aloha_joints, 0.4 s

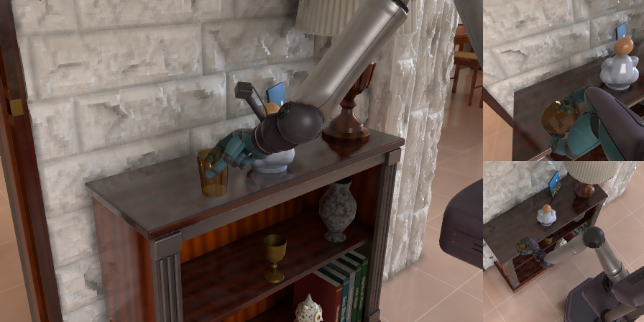R joints -21 38 23 111 61 -44 16, 558 303 427, 48 55 -69, 76 -65 0, 51, tips 15 14 124, 23 79 125, 6 81 125, -10 43 56, -22 42 51. Torso joints 603. Camera -181 843 800, 71 -60 -37, -64 -77 0
[-0.369, 0.661, 0.397, 1.933, 1.069, -0.770, 0.282, 0.53, 0.015, 0.014, 0.124, 0.023, 0.079, 0.125, 0.006, 0.081, 0.125, -0.010, 0.043, 0.056, -0.022, 0.042, 0.051, 0.603]

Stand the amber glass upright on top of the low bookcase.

[-0.441, 0.872, 0.372, 1.521, 1.272, -0.709, -0.040, 0.38, 0.016, 0.031, 0.122, 0.023, 0.071, 0.125, 0.006, 0.071, 0.123, -0.010, 0.043, 0.056, -0.021, 0.042, 0.051, 0.603]
